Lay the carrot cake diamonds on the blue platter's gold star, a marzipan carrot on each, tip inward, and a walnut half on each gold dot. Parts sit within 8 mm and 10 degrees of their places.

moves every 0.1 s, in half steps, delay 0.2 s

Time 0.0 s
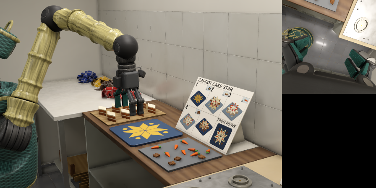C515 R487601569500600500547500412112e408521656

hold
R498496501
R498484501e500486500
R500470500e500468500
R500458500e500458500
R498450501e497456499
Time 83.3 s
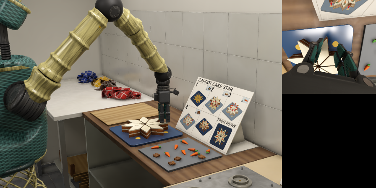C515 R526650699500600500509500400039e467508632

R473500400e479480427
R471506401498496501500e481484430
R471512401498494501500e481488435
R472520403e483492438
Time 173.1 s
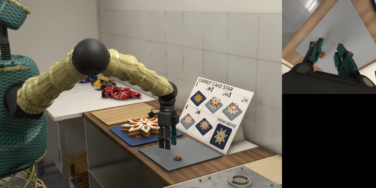C515 R528657620499600501554499584044e460547534

R512504484e501506497
R504500495e500498500
Re501498502
R500500500500500500500
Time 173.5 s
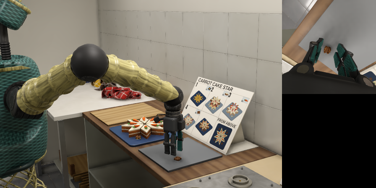C515 R531658615500600500556500583044e460549532

hold
R498502501500500500494
R498516501500502500500
R501530502500504500500
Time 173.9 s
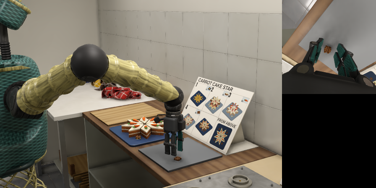C515 R531659615500600500556500583044e460550532

R501532502
R500526500
R498512501
R498502501
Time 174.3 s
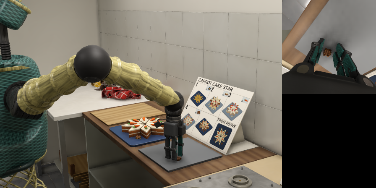C515 R531665615500600500557500582038e462551534

hold
R498498501500500500485
hold
hold
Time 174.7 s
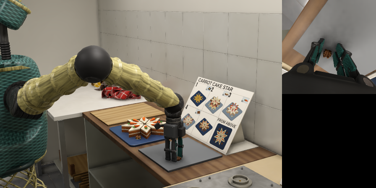C515 R531666615500600500557500582038e462551534

hold
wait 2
R500484500
R499468505500502500500
R494454531499512498500e498472517
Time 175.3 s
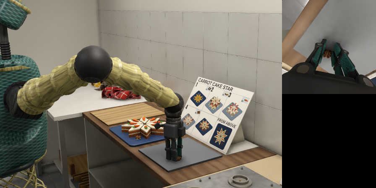C515 R531665615500600500557500582025e462551533

R490448559500522500500e510458538
R487452583500528500500e519448558
R485460596500530500500e528446574
R485470603500530500500e531448583
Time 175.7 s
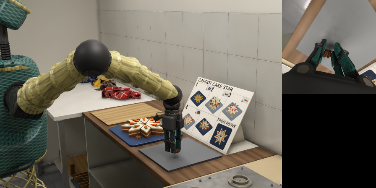C515 R530655623500600500566500575025e463542541

R485478603500530500500e532452588
R484486606501530502500
R484490606503530501500
R484496606502532499500
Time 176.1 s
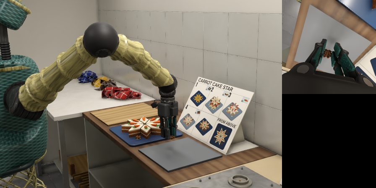C515 R526650645500600499581500558025e470531561

R484498606502532499500e525468601
R485498607502530499500e523476597
R484500606503530501500
R483500604503530501500
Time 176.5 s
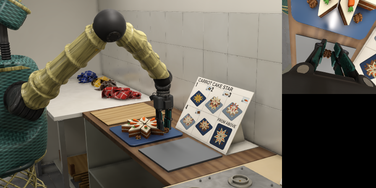C515 R523649668500600499593500538025e475523584

R484498606502532499500
R484498606502532499500e506486604
R485500607502530499500e506492600
R488500604500530500500
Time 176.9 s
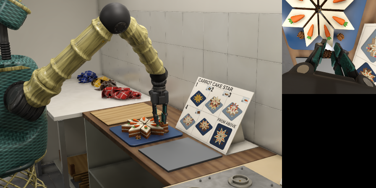C515 R519649691500600499599500515025e477518608

R486498605500530500500
R484500606502530499500
R483500604503530501500e492504592
R486500593503528501500e491506581
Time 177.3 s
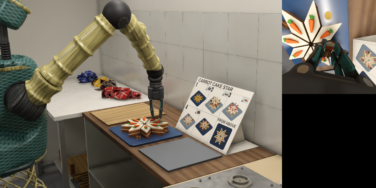C515 R515649714500600499600500492025e476517631

R489500582502524499500e489506570
R492498562502518499500
R493498541502512499500
R496500518
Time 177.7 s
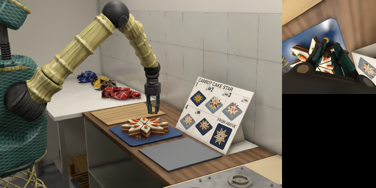C515 R512650734500600500596500472025e474519647

R500500504
hold
hold
R498522497
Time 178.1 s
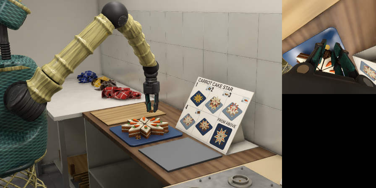C515 R512649738500600500595500469025e473519650

R497546495
R496562493
R496560493
R496548493
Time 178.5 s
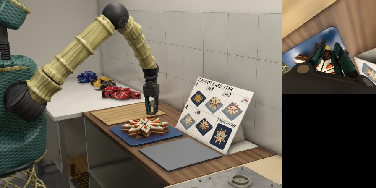C515 R511656737500600500595500469025e475522652

R497528495500500500506
R498514497
hold
hold
